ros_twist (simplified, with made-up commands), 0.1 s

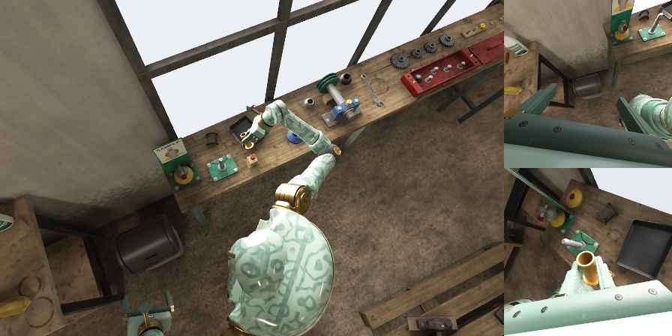R 330 -471 191, 46 35 -82, 13 -93 -33, 27. L 375 223 359, 53 -40 -74, -82 -44 -35, 110. Base. Camera 142 48 1355, 9 -32 -94, -93 -38 4

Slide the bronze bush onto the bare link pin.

right_twist: {linear: {x: 0.019, y: 0.144, z: 0.001}, angular: {x: -0.08, y: -0.59, z: 0.41}}
right_gripper: {position: 0.000}
left_twist: {linear: {x: 0.000, y: 0.000, z: 0.000}, angular: {x: 0.00, y: 0.00, z: 0.00}}
left_gripper: {position: 0.110}
cmd_vel: {linear: {x: 0.000, y: 0.000}, angular: {z: 0.00}}
